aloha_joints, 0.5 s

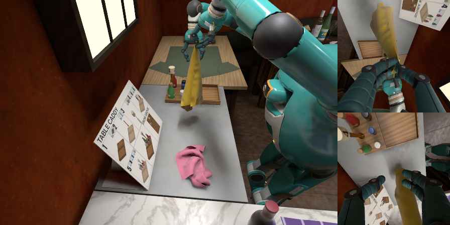R joints 98 75 -59 92 108 -101 -122, 486 -267 305, -1 14 -99, -97 24 4, 34, tips 0 -27 145, 12 25 146, -12 25 146. L joints 135 40 -76 86 -71 71 81, 462 -116 438, 33 -41 -85, 94 8 32, 0, tips 0 6 146, 12 -1 146, -12 -4 148. Torso joints 463. Base. Camera 484 718 711, 11 -78 -61, -99 -11 -4
[2.354, 0.697, -1.334, 1.506, -1.236, 1.245, 1.418, 0.00, 0.000, 0.006, 0.146, 0.012, -0.001, 0.146, -0.012, -0.004, 0.148, 1.708, 1.303, -1.023, 1.605, 1.894, -1.769, -2.129, 0.27, 0.000, -0.027, 0.145, 0.012, 0.025, 0.146, -0.012, 0.025, 0.146, 0.463, 0.000, 0.000, 0.000]

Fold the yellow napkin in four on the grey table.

[2.353, 0.698, -1.334, 1.506, -1.236, 1.245, 1.417, 0.00, 0.000, -0.010, 0.138, 0.012, 0.011, 0.141, -0.012, 0.011, 0.141, 1.694, 1.381, -0.996, 1.658, 1.928, -1.786, -2.141, 0.27, 0.000, -0.027, 0.145, 0.012, 0.026, 0.147, -0.012, 0.025, 0.146, 0.463, 0.000, 0.000, 0.000]
